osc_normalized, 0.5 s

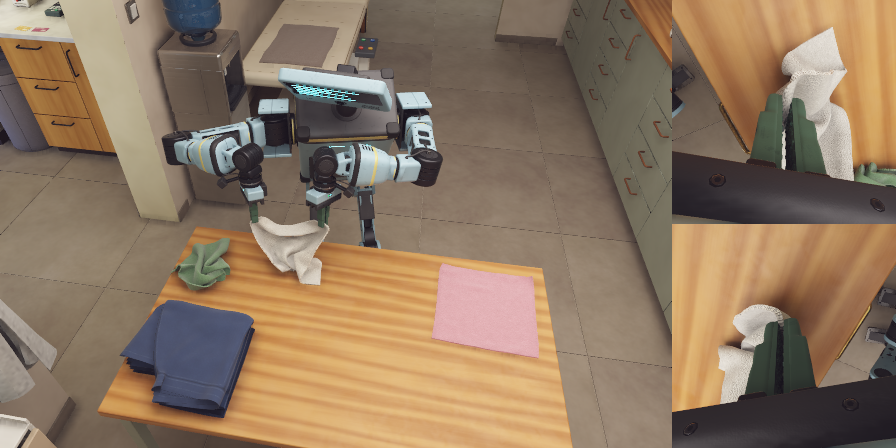R 433 -317 970, 20 -2 -98, -93 -32 -19, 3. L 471 -103 970, 20 -6 -98, 67 -72 19, 5. Base. Camera 1584 -149 2033, -72 6 -69, 8 100 0

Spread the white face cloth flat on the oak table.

[0.150, 0.015, 0.395, 0.072, -0.244, -0.357, 1.00, 0.180, 0.050, 0.396, -0.174, -0.186, 0.398, 0.88, 0.000, 0.000, 0.000]
